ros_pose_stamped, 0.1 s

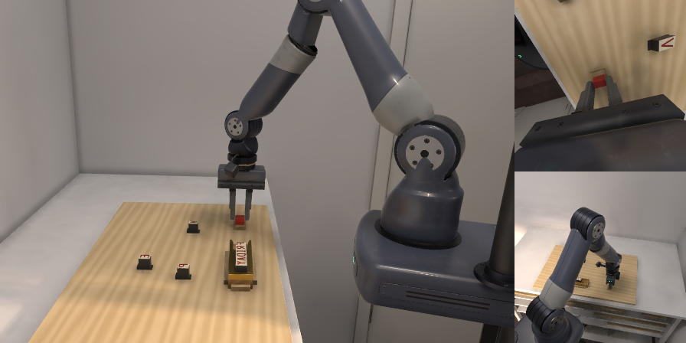R 456 -107 852, 1 0 -100, 96 28 1, 24. Base. Camera 188 870 1269, 22 -93 -29, -97 -24 4
pose: {position: {x: 0.4563, y: -0.1067, z: 0.8523}, orientation: {x: 0.601, y: 0.799, z: 0.003, w: 0.004}}
gripper: {position: 0.0239}
base: {forward: 0.0000, left: 0.0000, turn_left: 0.000}

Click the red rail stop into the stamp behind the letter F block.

pose: {position: {x: 0.4556, y: -0.1061, z: 0.8528}, orientation: {x: 0.601, y: 0.799, z: 0.003, w: 0.004}}
gripper: {position: 0.0000}
base: {forward: 0.0000, left: -0.0001, turn_left: 0.000}
